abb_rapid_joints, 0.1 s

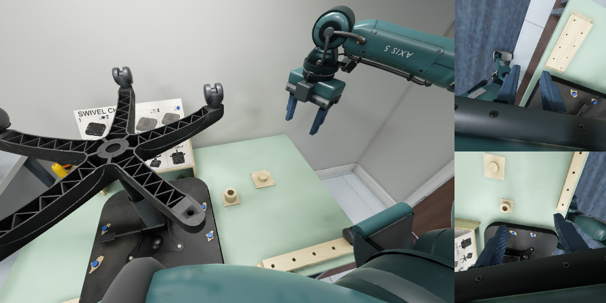R joints 108 73 -96 108 -82 99 -69, 408 -365 481, 1 0 -100, -97 -25 -1, 66. L joints 46 121 -77 130 90 -56 -78, 198 473 336, 0 0 -100, 100 0 0, 30. Torso joints 433. Base. Head -22 44. Camera 105 -32 765, 67 -28 -69, -38 -92 0
T_ROB_R: MoveAbsJ [107.6,73.3,-95.7,108.2,-81.8,98.5,-69.4], vmax, fine, tool0;
T_ROB_R: g_MoveTo 66.5;
T_ROB_L: MoveAbsJ [45.6,121.2,-77.5,130.5,89.8,-55.7,-78.1], vmax, fine, tool0;
T_ROB_L: g_MoveTo 29.8;
Set_torso [433.3];
Set_base [0.0,0.0,0.0];
Set_head [-22.4,43.7];

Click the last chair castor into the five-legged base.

T_ROB_R: MoveAbsJ [104.3,81.2,-97.4,112.8,-85.6,94.9,-59.9], vmax, fine, tool0;
T_ROB_L: MoveAbsJ [45.6,121.2,-77.5,130.5,89.7,-55.7,-78.0], vmax, fine, tool0;
Set_base [0.1,0.1,0.0];
Set_head [-22.3,43.8];
